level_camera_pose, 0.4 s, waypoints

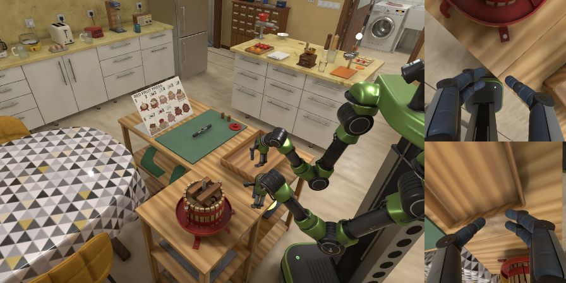R 255 950 1092, -17 98 4, 48 12 -87, 33, tips 0 -26 145, 12 25 146, -12 24 146. L 217 949 820, -14 99 9, 1 -9 100, 34, tips 0 26 145, 12 -25 147, -12 -25 147. Base. Camera 1844, 1 60 80, 100 -2 0
R564737523483598504548512413033t500500500i500500500m500500500 L554737455486599509501491600034t500500500i500500500m500500500 B500500500

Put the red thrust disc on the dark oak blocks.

L555737455485599508501492600034 B450462516
